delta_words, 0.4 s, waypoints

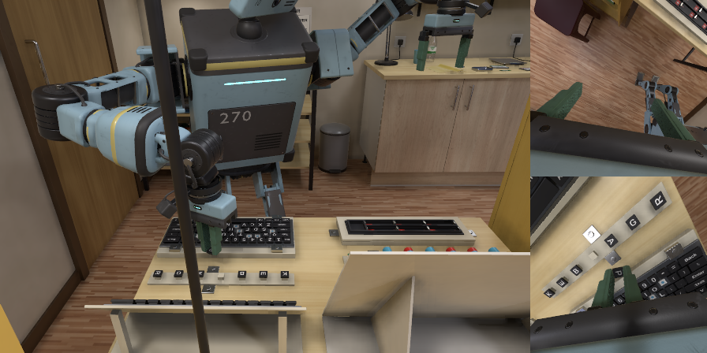R -120 456 582, 1 100 0, -88 1 47, 16. L 457 175 969, 0 100 0, -96 0 -27, 110. Base. Camera 1357, -1 46 89, 100 2 0

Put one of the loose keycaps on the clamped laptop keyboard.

R left 16 up 3 away 32 ccw 48 close 3 L right 0
